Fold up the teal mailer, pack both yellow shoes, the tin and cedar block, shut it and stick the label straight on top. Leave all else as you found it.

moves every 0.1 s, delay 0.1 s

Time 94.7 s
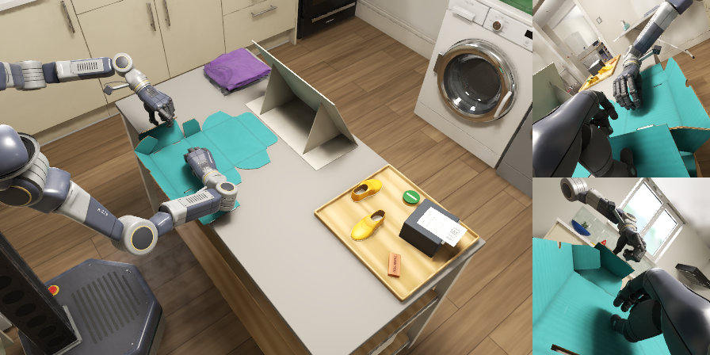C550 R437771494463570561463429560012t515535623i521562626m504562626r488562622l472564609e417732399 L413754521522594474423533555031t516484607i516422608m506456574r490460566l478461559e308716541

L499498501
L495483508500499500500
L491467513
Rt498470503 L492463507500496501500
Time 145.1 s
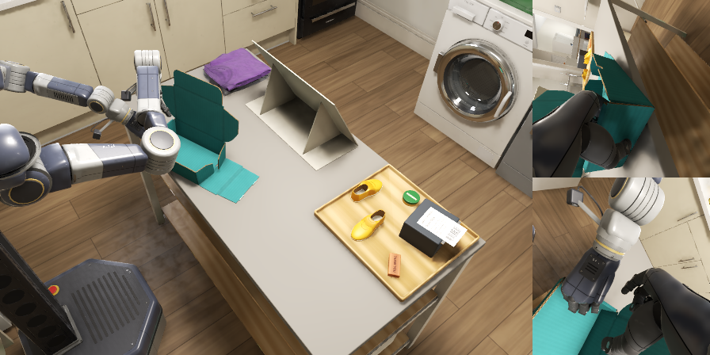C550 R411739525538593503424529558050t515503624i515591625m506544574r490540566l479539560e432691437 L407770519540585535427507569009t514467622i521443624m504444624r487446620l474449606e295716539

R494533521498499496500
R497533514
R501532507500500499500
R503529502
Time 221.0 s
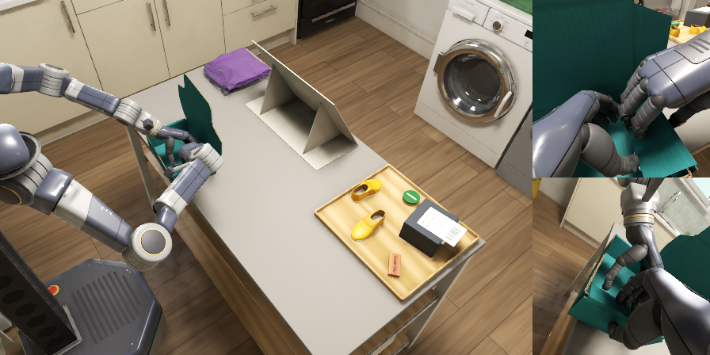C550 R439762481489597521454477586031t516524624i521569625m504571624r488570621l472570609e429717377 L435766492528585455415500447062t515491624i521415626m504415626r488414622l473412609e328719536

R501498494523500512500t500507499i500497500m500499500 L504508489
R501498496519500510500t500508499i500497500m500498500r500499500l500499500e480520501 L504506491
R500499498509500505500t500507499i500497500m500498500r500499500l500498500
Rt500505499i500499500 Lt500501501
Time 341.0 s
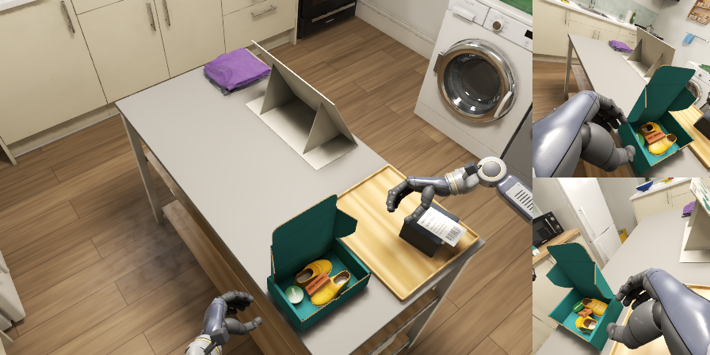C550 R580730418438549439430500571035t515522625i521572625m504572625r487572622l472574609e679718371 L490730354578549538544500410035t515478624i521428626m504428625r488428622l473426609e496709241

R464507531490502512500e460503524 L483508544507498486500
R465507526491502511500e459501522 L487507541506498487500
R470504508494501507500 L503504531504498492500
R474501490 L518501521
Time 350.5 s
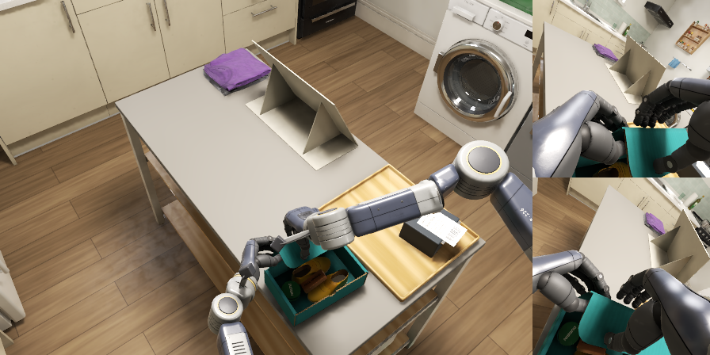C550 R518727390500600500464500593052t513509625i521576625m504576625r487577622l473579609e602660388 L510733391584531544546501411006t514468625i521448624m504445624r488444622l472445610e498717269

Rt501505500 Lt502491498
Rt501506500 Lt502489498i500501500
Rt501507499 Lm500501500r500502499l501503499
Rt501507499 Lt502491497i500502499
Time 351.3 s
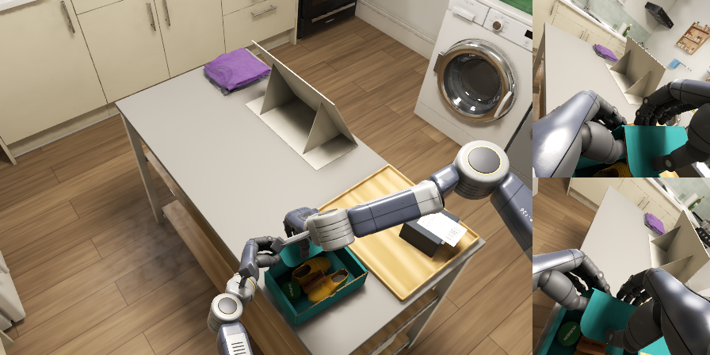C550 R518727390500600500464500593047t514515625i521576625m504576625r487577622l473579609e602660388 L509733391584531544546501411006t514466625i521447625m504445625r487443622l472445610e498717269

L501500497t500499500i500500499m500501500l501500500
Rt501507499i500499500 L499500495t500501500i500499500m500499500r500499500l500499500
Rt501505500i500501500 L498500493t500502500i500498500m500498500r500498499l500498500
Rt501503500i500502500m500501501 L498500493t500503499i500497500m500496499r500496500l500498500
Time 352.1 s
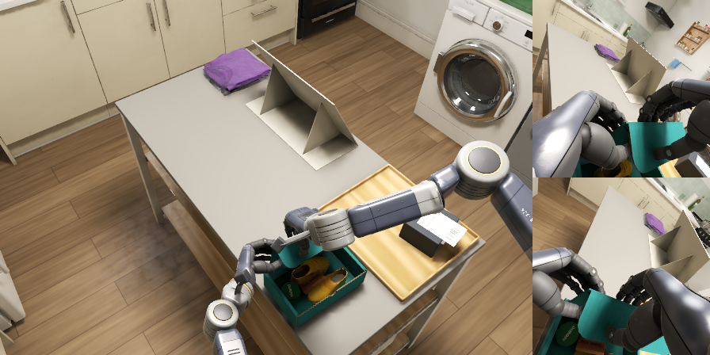C550 R518727390500600500464500593043t515517624i521575625m504576626r487577622l473579609e602660388 L506733386584531544546500411031t514478624i521432625m504433625r487429622l473430610e497717265

L483498486t501504499i500496500m500495500r500498499l500495499
Ri500501500 L481498485t500497500l500501500
L478497483r500502500
L475497481e495494494
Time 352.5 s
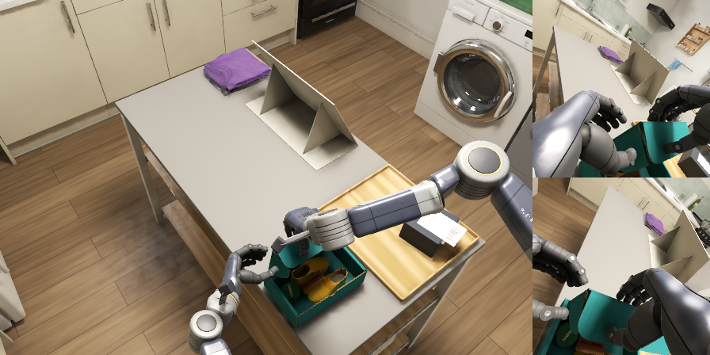C550 R518727390500600500464500593044t515517624i521576625m504576626r487577622l473579609e602660388 L498732379584531544546500411038t515480624i521428625m504427625r487427621l473425609e497716262

L471496479e494491494
Rt500501500 L472496480e495492496
L484497488t500499500
hold
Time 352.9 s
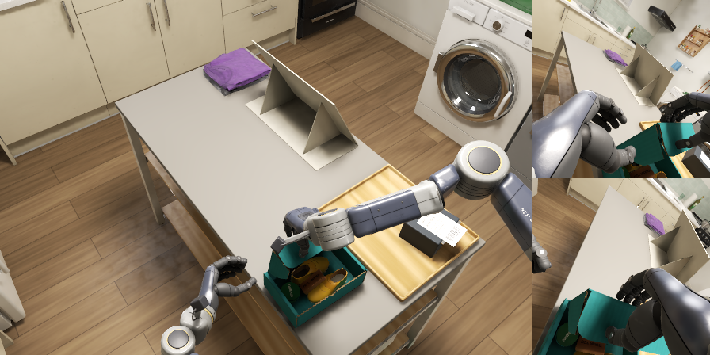C550 R518727390500600500464500593044t515517624i521576625m504576626r487577622l473579609e602660388 L487731372584531544546500411036t515479624i521428625m504428625r488428621l473425609e495713259

hold
hold
L501499500
Ll500501500
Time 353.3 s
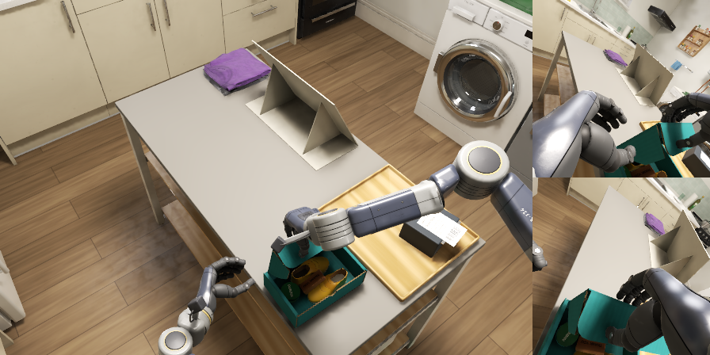C550 R518727390500600500464500593044t515517624i521576625m504576626r487577622l473579609e602660388 L487731372584531544546500411036t515478624i521428625m504428625r488428621l473425609e495713259

L503502498505504505500t500492500i500509500m500508500r500504500l500505500
L506507495512510513500t500497500i500502500m501500500r500505500
L508510494516513519500t501487497i500507498m500503499r500505500l500505500
L508510493518514520500t500497500i500505500m500504500r500504500l499505500
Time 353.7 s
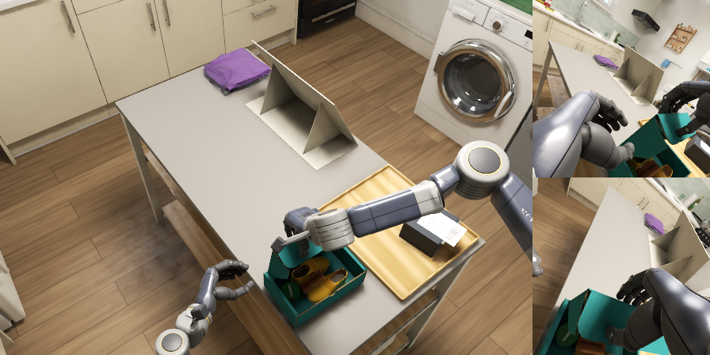C550 R518727390500600500464500593044t515517624i521576625m504576626r487577622l473579609e602660388 L488734370583539539533520408026t515473624i521433625m504430625r488432621l473430609e497716262

Rt500501500 L508509492518514520500i500503501m500504501r500504500e501502515
L508510492518514520500t499501502i500501501m500503501r500504500l500504500e499498514
L508509492518515520500t500501500i500501500m500500501l500502500
L509510492518515520500t501489497i500507498m500504499
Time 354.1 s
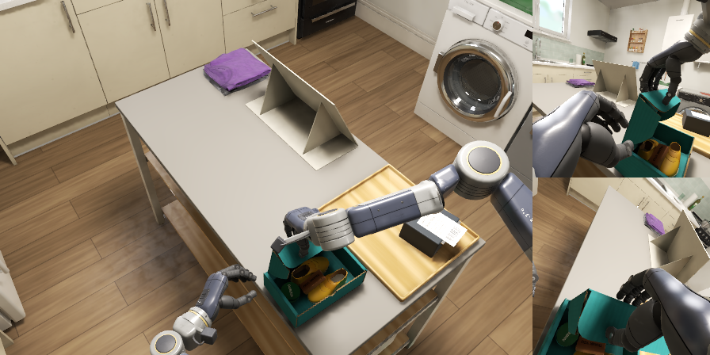C550 R518727390500600500464500593044t515517624i521576625m504576626r487577622l473579609e602660388 L491739366577554534503550414020t515470624i521437625m504434626r488437621l473435609e497716268

L509510492517514520500t500499500i500501500m500503500
L509510492517514520500t500494499i500503499m500502499
L509510492518515520500t501490498i499505499m500503499
L509510492518515520500t499503501i500498501m500501500e498494508
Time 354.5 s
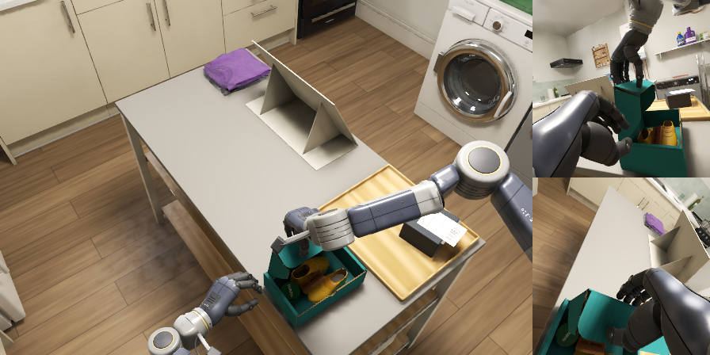C550 R518727390500600500464500593044t515517624i521576625m504576626r487577622l473579609e602660388 L494744363566567534468567433009t516463623i521441624m504438625r488437621l472435609e497716273

L510510492517513519500m500500501e497496504
L512511492515512518500t499509502m500499501
L519513494510509513500
L526515498505504505500
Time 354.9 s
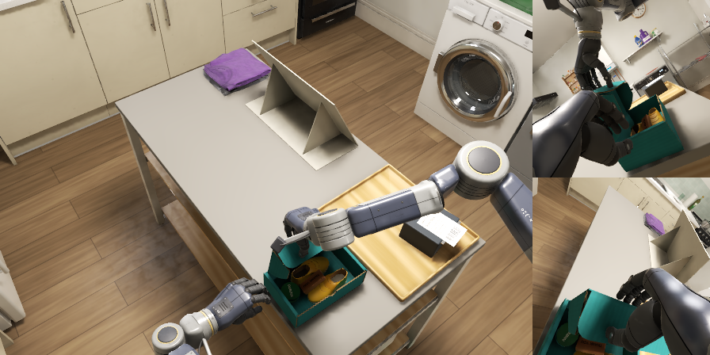C550 R518727390500600500464500593044t515517624i521576625m504576626r487577622l473579609e602660388 L499750360554574539441567455016t515469624i521438626m504438625r488437621l472435609e498717272

L530516501501501501500
L531517501
L524515500
L511513500
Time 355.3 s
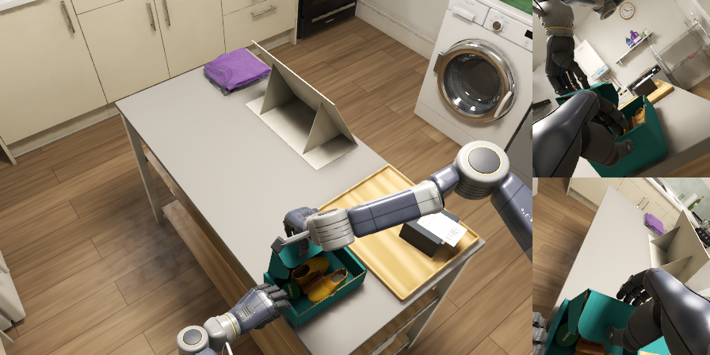C550 R518727390500600500464500593044t515517624i521576625m504576626r487577622l473579609e602660388 L510757361554575539440567456016t515469624i521438626m504438625r488437621l472435609e503723268

L503512500
L501512500
L501513500e499498505
Li500502499
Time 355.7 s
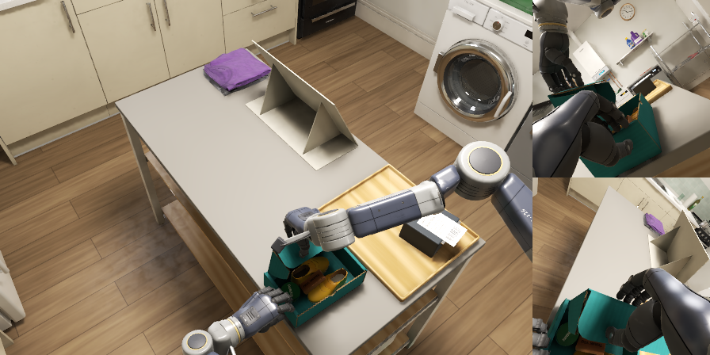C550 R518726389500600500464500593044t515517624i521576625m504576626r487577622l473579609e602660388 L510760360555573541440568458020t515469624i521435626m504433626r488437621l472435609e504724269

Lm500506499
Li500505498m500508499
Lt500502500i500503498m500507499r500497500l500498500
L503507500t500511500i499494499m500498500r500490500l500489500
L501503499498500504500t500514500i499488499m500493500r500487500l500488500
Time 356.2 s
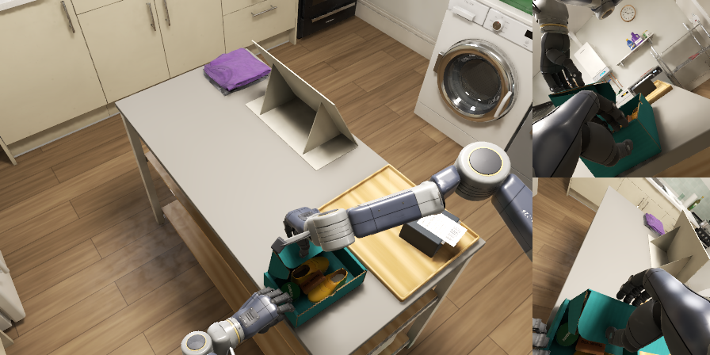C550 R518727390500600500464500593044t515517624i521576625m504576626r487577622l473579609e602660388 L510760360555573541441569458022t515470624i521435625m504432625r488436621l472434609e503723269

L501498497498500505500t500511500i499487499m500492499r500489500l500489500
L500492497499500504500i500493500m500493500
Rt500501500m500501500 L502490499499499508500i501499501
Rt500501500 L507493504497499515500m500499500
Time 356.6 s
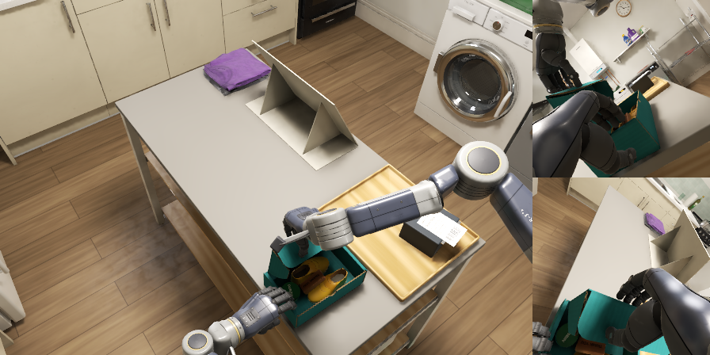C550 R518727390500600500464500593044t515517624i521576625m504576626r487577622l473579609e602660388 L509759360550577540437564457045t515482624i520422624m504424625r488423621l472421609e503723266

L508496506497499515500
Li500501500m500501500
hold
L501500500
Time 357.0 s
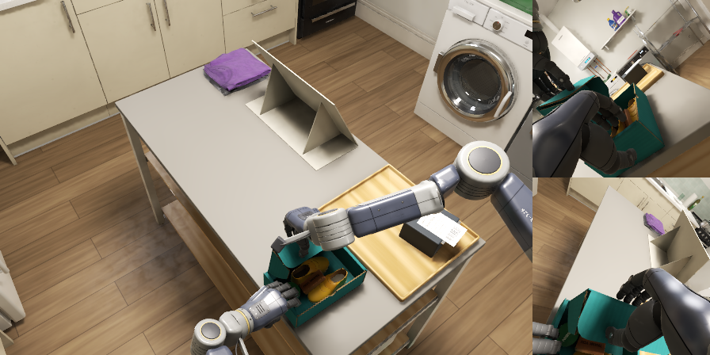C550 R518727390500600500464500593045t515516624i521576625m504577626r487577622l473579609e602660388 L511758361537585538428552454044t515483624i521424625m504424625r488423621l472421609e502723264

R501499500
Rt500502500
hold
hold
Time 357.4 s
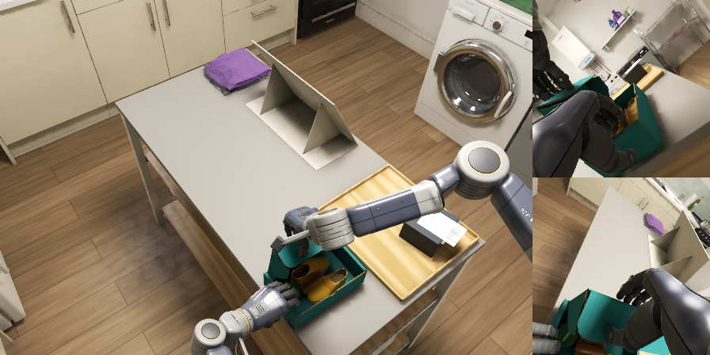C550 R518726390500600500464500593045t515517624i521576625m504577626r487577622l473579609e602660388 L511758361537585538428552454044t515483624i521424625m504424625r488423621l472421609e502723264

hold
R501502500 L506506506496497518500
R501502501 L509513512492495534500
R501502501t501502500 L507514511494495531500
L503515507496496520500e493492502
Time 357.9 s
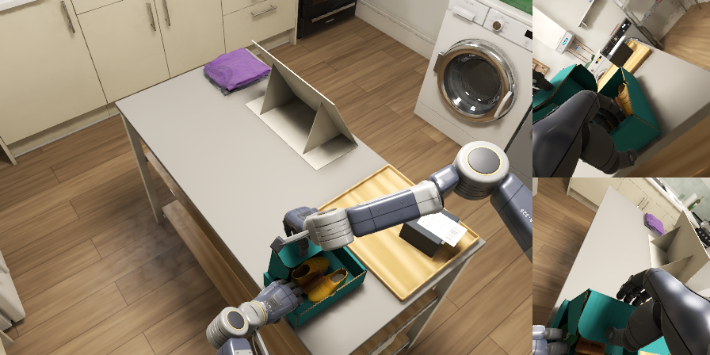C550 R517727390500600500464500593045t515517624i521576625m504577626r487577622l473579609e602660388 L512763365504595531418521447044t515483624i521424625m504424625r488423621l472421609e500720262

R501501500 L501515503498498511500e496495503
Rt500503500 L500514502499499505500
L500514501499499503500
L501513501498499503500
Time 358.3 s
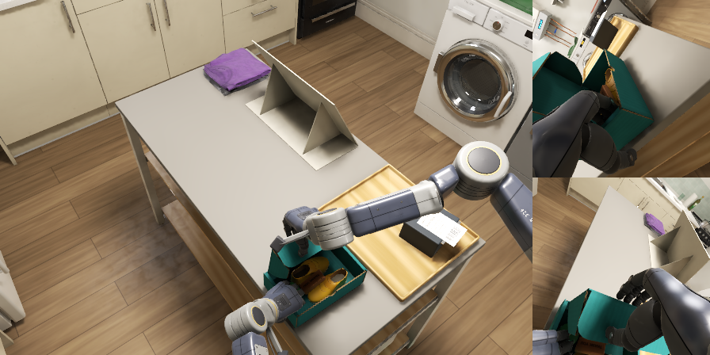C550 R517727390500600500464500593044t515517625i521576625m504577626r487577622l473579609e602660388 L511770366492596528418510444044t515483624i521424625m504424625r488423621l472421609e499719263

L503507503
L505502505500500500500
L505501506
L505501507500500499500r500499501
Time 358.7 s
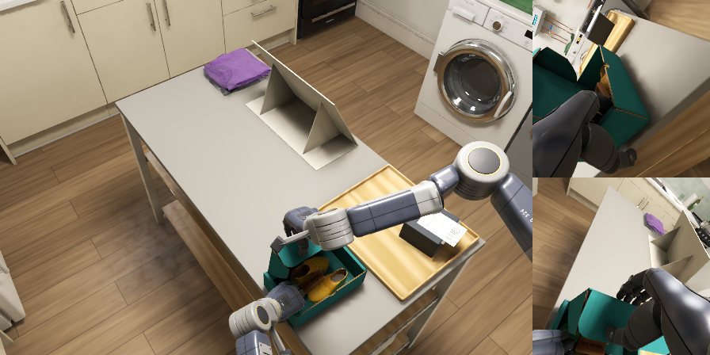C550 R517727390500600500464500593044t515518625i521576625m504577626r487577622l473579609e602660388 L512771368491596528418509444044t515483624i521424625m504424625r488424621l472421609e500720265

L505501507500500499500m500499501
Rt501501499r500499499 L506501507r500498501
L504501504500501500500
Lm499499500
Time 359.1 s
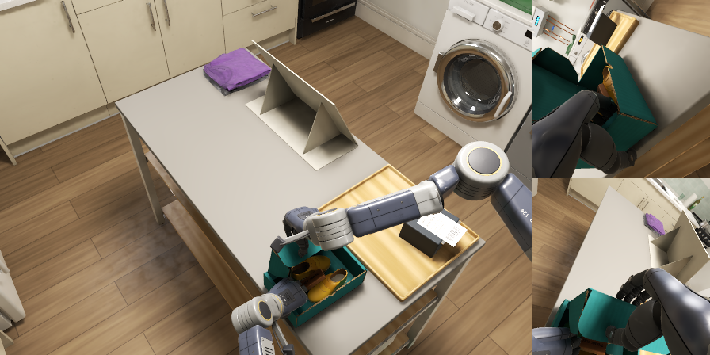C550 R517727390500600500464500593044t515518624i521576625m504577626r487577621l473579609e602660388 L514771370492596528418510444044t515483624i521424625m504424626r488424621l472421609e500720268

Rr501499500 L501501500500500500500r500497501
R501500500500500500500t501501500
Rr501498500 Lm500499500r500497501
Rt501501501r500498500
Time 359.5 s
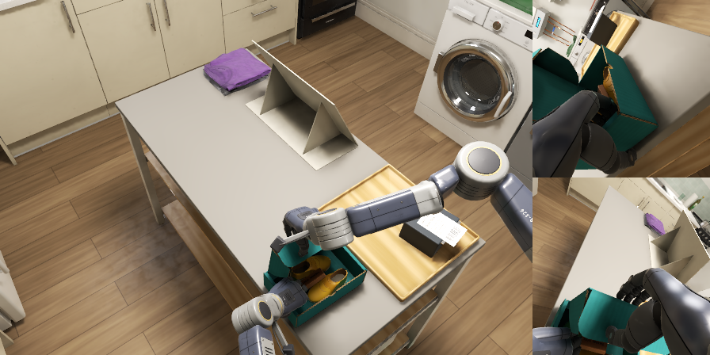C550 R517727390500600500464500593044t515517624i521576625m504577626r488577621l473579609e602660388 L514771370492595529418510444044t515483624i521424625m504423625r487424622l472421609e500720267

L501500500
L499496495r500497501
L497490489499500499500
Rt500502500 L496481487501501495500r500500499
L497475488503503490500m500501500r500502499e497497491
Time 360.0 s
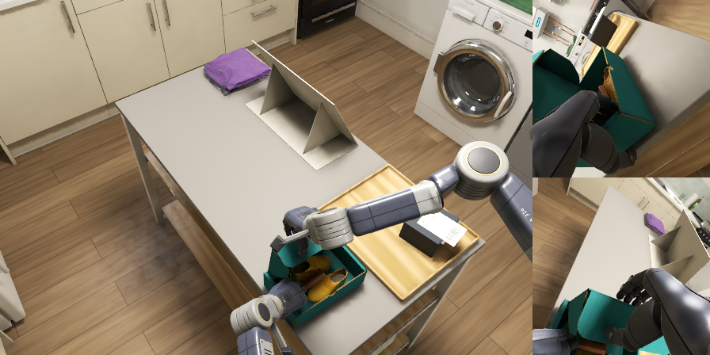C550 R517727391500600500464500593045t515517625i521576625m504577626r488576621l473579609e602660388 L513770368493596528418510444045t515483624i521424625m504423625r487421622l472421609e500720265

Rr499500500 L497477490503504483500
L496481492503504478500
L496487492504504475500
L494492492504503474500
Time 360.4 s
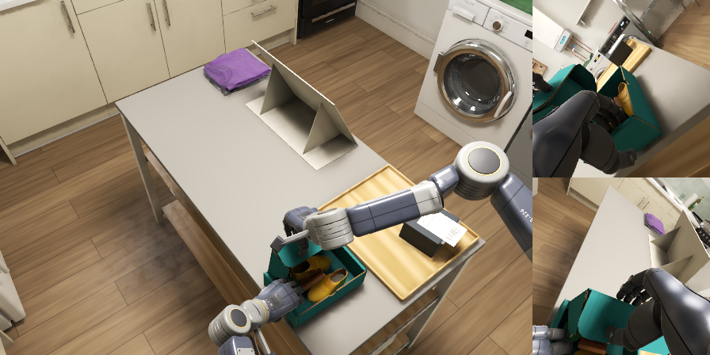C550 R517727390500600500464500593044t515517625i521576625m504577626r487577622l473579609e602660388 L512759364521592534421536450044t515483624i521424625m504424625r487423621l472421609e501721263

L490499491505502474500
L489506490505502476500
L494510493503501486500
L499511498501500495500
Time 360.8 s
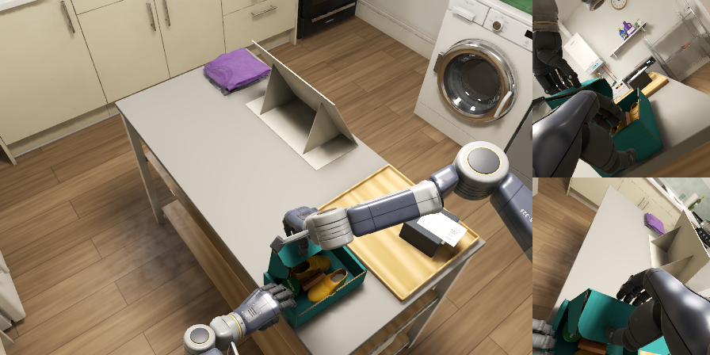C550 R517727390500600500464500593044t515517625i521576625m504577626r487577622l473579609e602660388 L509759360553575539439566456044t515483624i521424625m504424625r487423621l472421609e504724269

Rr501499500 L501511499
L502510499e498498505
L502509500
R501501500r500499500
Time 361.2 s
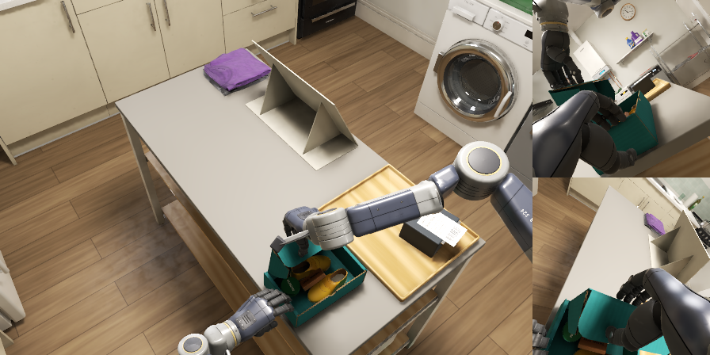C550 R517727390500600500464500593044t515517625i521576625m504577626r488577622l473579609e602660388 L508762359555573541441568457047t515483624i521422625m504420625r487423621l472421609e503723270

Lm500506500
Li500503500
R502502499501499501500 Lm500507500
R505509491506496503500 Lm500508500
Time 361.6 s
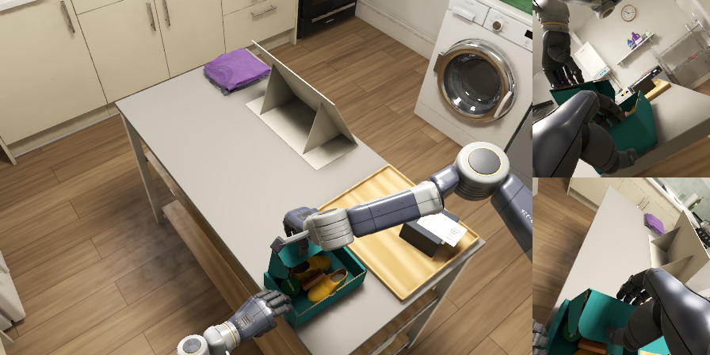C550 R517727390500600500463500593044t515517625i521576625m504577626r488577622l473579609e602660388 L508762359555573541441569458047t515483624i521422625m504419625r487423621l472421609e503723271

R509516482511494505500t501501499 Li499504500m500509500
R512519478515493506500 Lm500510499
R514520477518493508500r500501500e490503494
R513522479519494510500 Li500504500m500510499
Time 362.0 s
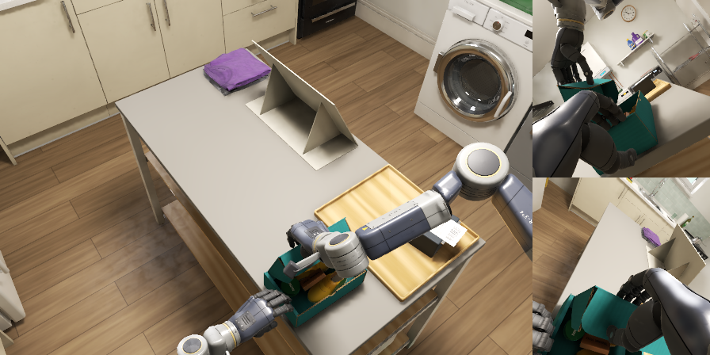C550 R521732383492598517456481588043t514519623i521576625m504577626r488576622l473579609e601661387 L508762359555572541441569458046t515483624i521423626m504421626r487423621l472421609e503723271

R511523482519495510500t502499501 Lm501510499
R510524485518495510500 Lm501511499
R508524487517495511500 Li500503499
R507523490516495510500 Lm500512498
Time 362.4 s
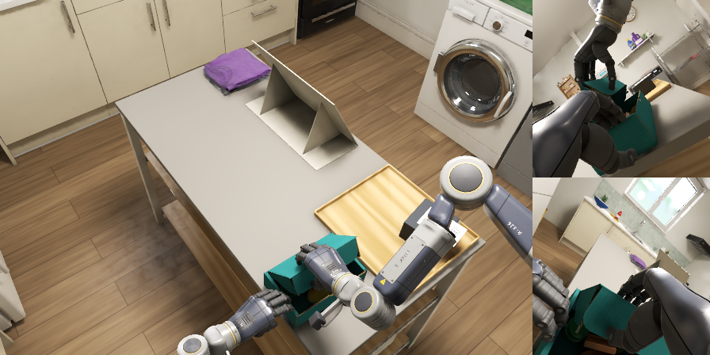C550 R525741376475588541454452575046t515516624i521576625m504577626r488577622l473579609e594670383 L508762359555572541441569458046t515483624i521424626m504421626r487423621l472421609e503723271

R505521492514496509500 Li500503499
R504517495510498507500t502503501e492528490 L501505499m500512498
R502514497e499523496 L498502497m500512498
R501509500499500500500t502503501 L495497495m501512498
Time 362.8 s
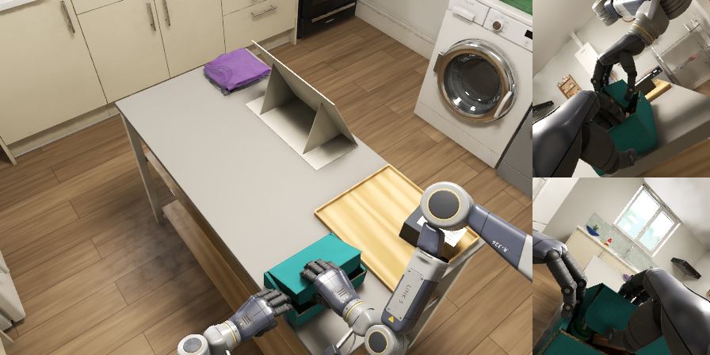C550 R527749373464576553457435563046t515516625i521576625m504577626r488577622l473579609e590681379 L508762359555573541441569458045t515483624i521425625m504422626r487423621l472421609e503723270

R501505501496501497500t501503500 L492491493i500501500m501512498
R501503501495501496500 L491486493i500498500m500499500
R501504500494500496500t500505499m500498499 L493486494m500492501
Ri500498500 L496491496m500491501
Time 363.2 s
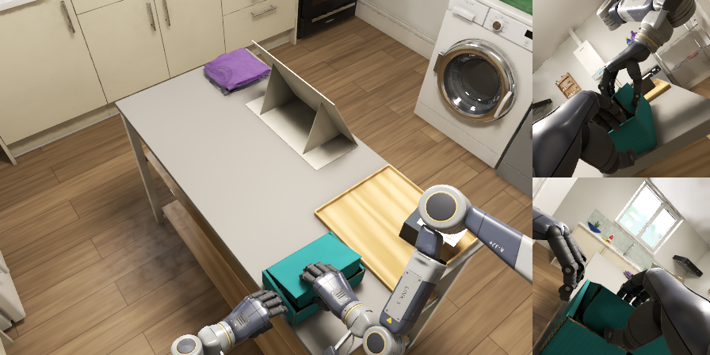C550 R527751373467581549455441567047t516516625i521578625m504578626r488577622l473579609e592680381 L504758357554574540440567456040t515483624i521425625m504432624r487423621l472421609e502722268

Ri500498500m500497499 Li500499501m500494501
Rt499504499m500497500
Ri500497500
hold
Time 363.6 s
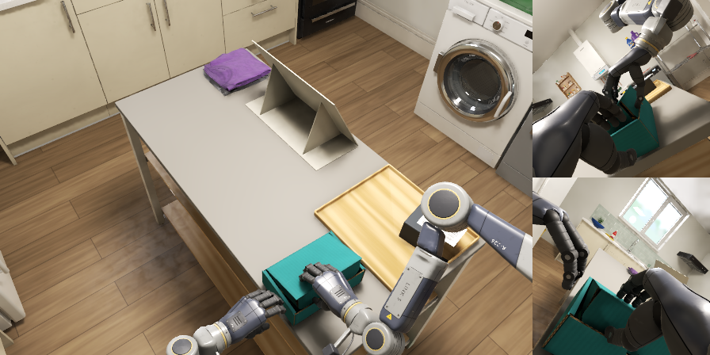C550 R527752372468582547454443568046t516517624i521577625m504577625r488577622l473579609e592680381 L503757356554574539440567456044t515483624i521424626m504424625r487423621l472421609e501721268

Rm500497500
L502499500
Rt499505500 L502500501
L502500501
hold
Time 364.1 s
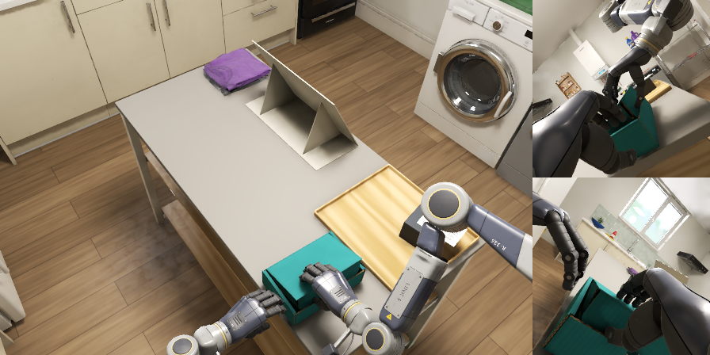C550 R527752372468582547454443568045t516517625i521577625m504577625r488577622l473579609e592680381 L504757356554574539440567456044t515483624i521424626m504424625r487423621l472421609e501721268

Rt499505499
hold
R503501501495500497500t498505499
R506502500486500491500i501497500m500497499e513487512
R508502499480500486500e519483516
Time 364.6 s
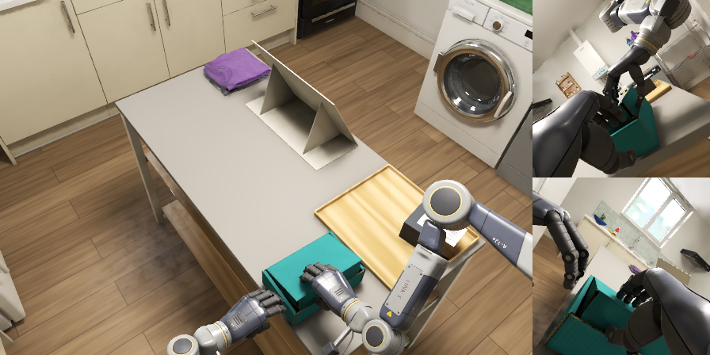C550 R528753372474588539451453573042t514519624i521576625m504577625r488577622l473579609e595678383 L503757356554574539440567456044t515483624i521424626m504424625r487423621l472421609e501721268

R509501498478500485500t500502500e522484517
R509502497479500487500t501498501i500499500e520489514
R511504496483500489500t501496501e517494511
R510506497487500492500i499500500m500499500e512498507
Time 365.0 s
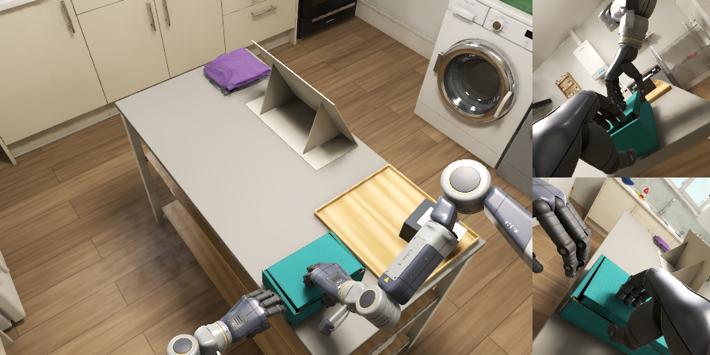C550 R532754370493599511445487582040t514519624i522575626m504574625r488577622l473579609e603673389 L504757357554574539440567456044t515483624i521424626m504424625r487423621l472421609e501722268

R508507498490500494500i499500500m500501501
R505507500493500496500m500502501
R503508500496500498500
R502506500
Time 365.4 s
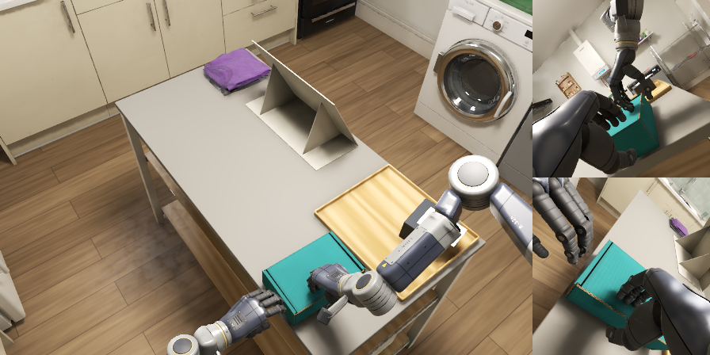C550 R534757369499600501444499583042t515518625i521575625m504575625r488577622l473579609e606673391 L504757356554574539440567456044t515483624i521424626m504424625r487423621l472421609e501722268

Ri500501500m500502500
hold
R502506500499500498500i500501500
Rm500502501
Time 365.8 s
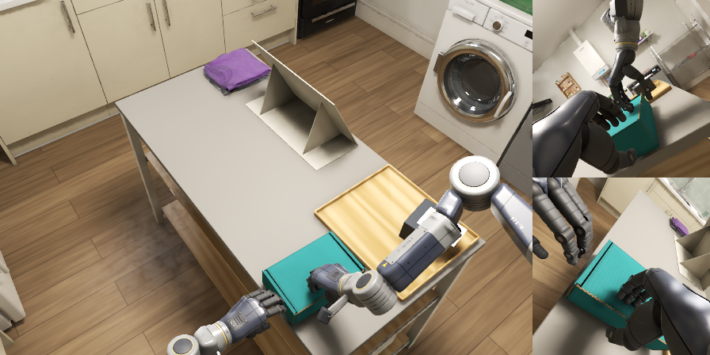C550 R534757369499600501444499583042t515518625i521575625m504575625r488577622l473579609e606673391 L504757356554574539440567456044t515483624i521424626m504424625r487423621l472421609e501721268

Rm500503501
R503493498t500506500i500496501m500496501r500495500l500496500 L497489494t500491500i500510500m500508500r500508500l500509500
R503469497e504480502 L490470483t500488500i500513500m500512500r500512500l500513500e498500495
R509456504500500500500t500506500r500495500l500496500e514471506 L486463478498496501500t500488500i500514499m500512500r500512500l500512500e494493473
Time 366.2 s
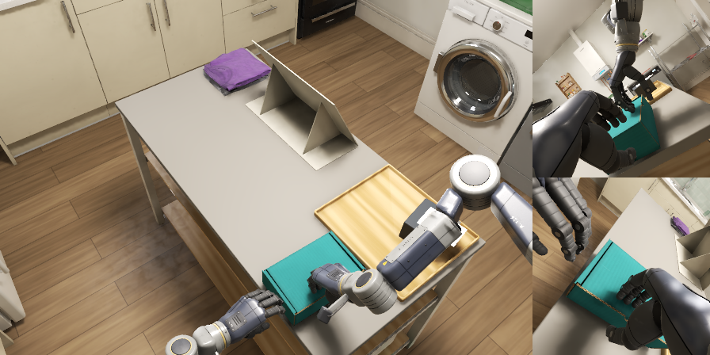C550 R534751369500600500444500583036t515522625i521573626m504573626r488574622l473576609e607670392 L501751353554574539440567456031t515476624i521431626m504430625r487429622l472429609e502722265

R523464514501498501500t500505500i500495500m500495500r500495500l500495500e531473512 L488470479495488502500t500490500m500510500r500511500l500505500e495494462
R536477525502496502500t501507498i500496499m500498499r500495500l500495500e545480514 L489479483492481502500t500497500i500505500m500505500r500505500l500505500
R542485533503495502500t500502500i500497500m500497500r500497500l500498500e556482514 L489484489490477503500t500497500m500504500r500504500l500504500
R545491537502495502500m500498500l500498500e561484509 L489487491489475503500i500501500m500501500
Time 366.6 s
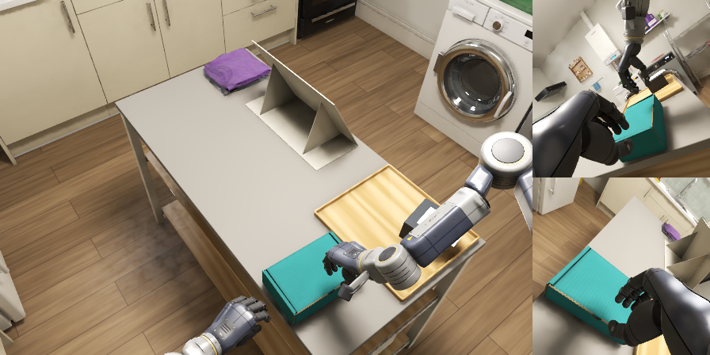C550 R547740379498600503440496580025t515528624i521568625m504569625r488568622l473571609e625660397 L495741346541581542451559435014t515468624i521440626m504439625r487439622l472437609e503721248

R545492537502495502500e565484504 L489488491489474503500t501492498i500504499m500503499
R545491536503495502500e564483497 L488488490489473503500t500498500i500501500m500501500
R545490535503495502500e566491491 L488488490489474503500
R545491535502496502500e574509487 L488488490489474503500i500498500
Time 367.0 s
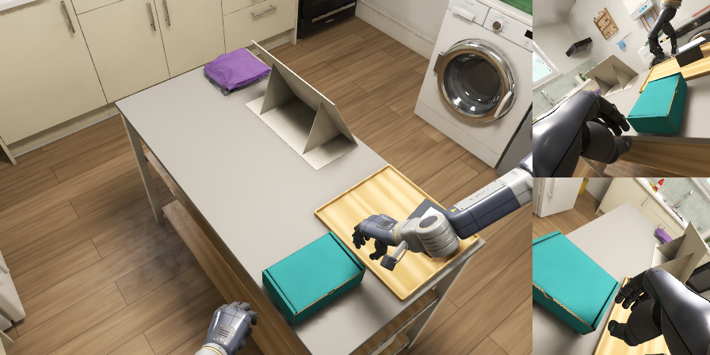C550 R566736395494600506434491575026t515526625i521568626m504567625r488568622l473570609e654653397 L489737342520589540480544412009t515465624i521442625m504441625r487440622l472438609e507720235

R545491536502496503500e572513480 L489489491489474503500i500499500
R545491538503495503500e564508473 L489489492489474503500
R545491537503495502500e553497469 L488489492489474503500e490484492
R545491536503495502500e543492468 L487489491488474503500e487485499
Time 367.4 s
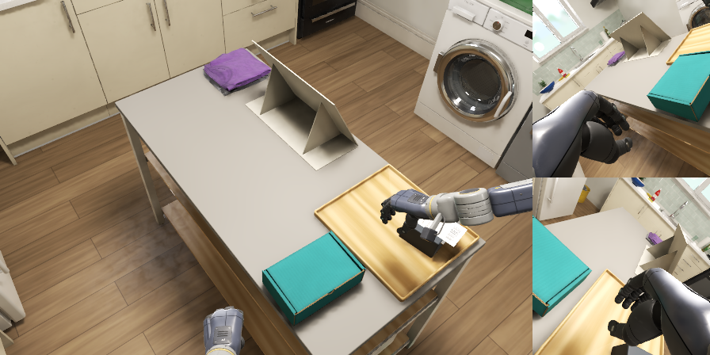C550 R583733410490599509430487570026t515526625i521568626m504567625r488568622l473570609e677657390 L483733339504595530510530405010t515466624i521441625m504441625r487440622l472438609e507715228

R544491536503495502500e536492469 L487489491488474503500e484484506
R534493528502497502500e524496477 L489491494492479503500e487488508
R517496513e509498490 L495495497
Re502500498 L499498499499497501500
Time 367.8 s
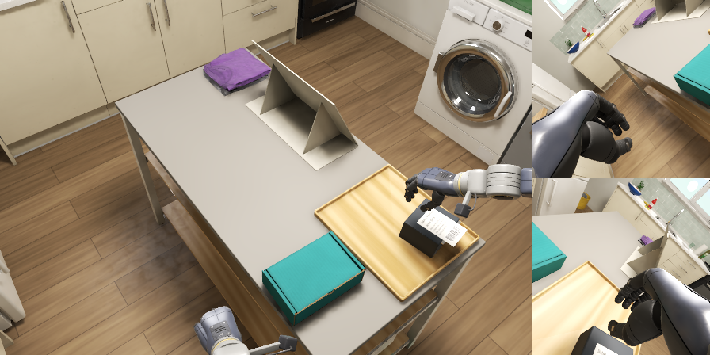C550 R599729424486598511427482566026t515526625i521568626m504567625r488568622l473570609e693653376 L478729335493598516540518410010t515466624i521441625m504441625r487440622l472438609e501709229

hold
hold
hold
L501500499
hold
